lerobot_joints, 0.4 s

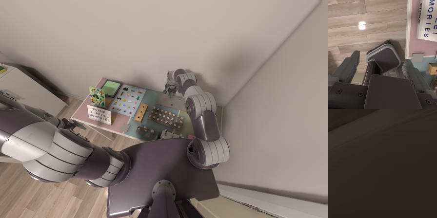R joints -3 66 27 40 0 46 38, 586 -160 55, 1 0 -100, -58 -82 0, 21. L joints 52 12 27 112 0 29 -4, 263 445 234, 0 1 -100, 74 -68 0, 94. Torso joints 775. Base. Camera 8 -9 853, 49 -8 -87, -15 -99 0
{"right_j1.pos": -3.2, "right_j2.pos": 66.2, "right_j3.pos": 27.0, "right_j4.pos": 40.0, "right_j5.pos": -0.2, "right_j6.pos": 46.3, "right_j7.pos": 38.5, "right_grip.pos": 23, "left_j1.pos": 51.8, "left_j2.pos": 11.8, "left_j3.pos": 26.7, "left_j4.pos": 111.6, "left_j5.pos": 0.0, "left_j6.pos": 29.4, "left_j7.pos": -4.4, "left_grip.pos": 100, "t1.pos": 774.8, "forward.pos": 0.0, "left.pos": 0.0, "turn_left.pos": 0.0}

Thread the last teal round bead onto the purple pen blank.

{"right_j1.pos": -3.3, "right_j2.pos": 70.6, "right_j3.pos": 25.6, "right_j4.pos": 37.5, "right_j5.pos": -0.2, "right_j6.pos": 45.8, "right_j7.pos": 38.6, "right_grip.pos": 23, "left_j1.pos": 51.8, "left_j2.pos": 11.8, "left_j3.pos": 26.7, "left_j4.pos": 111.6, "left_j5.pos": 0.0, "left_j6.pos": 29.4, "left_j7.pos": -4.4, "left_grip.pos": 100, "t1.pos": 774.8, "forward.pos": 0.2, "left.pos": 0.0, "turn_left.pos": 0.0}
